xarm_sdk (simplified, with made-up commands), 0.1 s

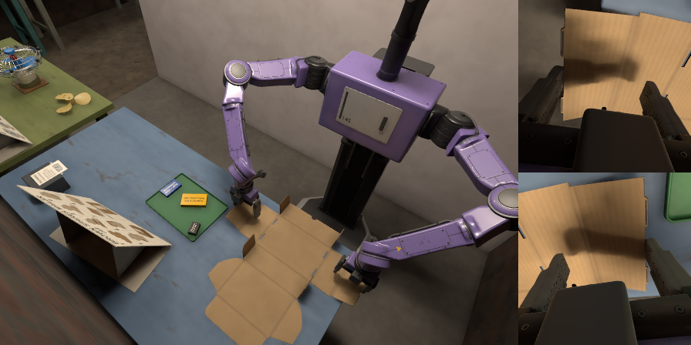R 501 -220 42, 0 8 -100, 1 -100 -8, 94. L 498 225 43, 0 -8 -100, 2 -100 8, 94. Base. Camera 983 193 1017, -51 -38 -77, -62 79 2
right.set_servo_cartesian([501.5, -219.6, 42.0, -175.5, -0.2, 0.6])
right.set_gripper_position(850)
left.set_servo_cartesian([498.1, 224.8, 42.9, 175.4, 0.0, 0.9])
left.set_gripper_position(850)
base.move(0.0, 0.0, 0.0)

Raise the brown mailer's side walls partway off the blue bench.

right.set_servo_cartesian([500.7, -200.8, 69.1, -168.9, -0.3, 0.6])
right.set_gripper_position(849)
left.set_servo_cartesian([498.4, 206.7, 69.5, 169.3, -0.1, 0.8])
